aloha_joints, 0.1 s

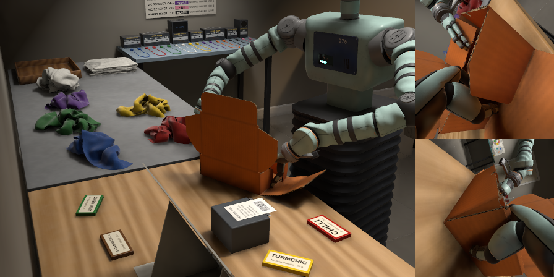R joints 43 49 -56 85 126 -41 -86, 506 -128 29, 39 29 -87, -12 96 27, 46, tips 13 20 104, 17 80 105, 3 78 105. L joints 57 48 -77 94 69 -30 -14, 501 92 17, 35 0 -94, -18 98 -6, 0, tips 14 -25 103, 17 -34 102, 4 -34 102. Torso joints 281. Base. Camera 1447 1009 686, -57 -74 -37, -79 62 -2
[1.003, 0.845, -1.336, 1.641, 1.205, -0.521, -0.252, 0.00, 0.014, -0.025, 0.103, 0.017, -0.034, 0.102, 0.004, -0.034, 0.102, 0.746, 0.858, -0.969, 1.475, 2.196, -0.713, -1.510, 0.57, 0.013, 0.020, 0.104, 0.017, 0.080, 0.105, 0.003, 0.078, 0.105, 0.281, 0.000, 0.000, 0.000]

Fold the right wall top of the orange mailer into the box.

[1.000, 0.843, -1.338, 1.633, 1.205, -0.513, -0.260, 0.00, 0.019, -0.050, 0.094, 0.015, -0.022, 0.095, 0.005, -0.024, 0.095, 0.745, 0.860, -0.967, 1.475, 2.198, -0.713, -1.508, 0.39, 0.018, 0.054, 0.089, 0.017, 0.053, 0.104, 0.004, 0.060, 0.103, 0.281, 0.000, 0.000, 0.000]
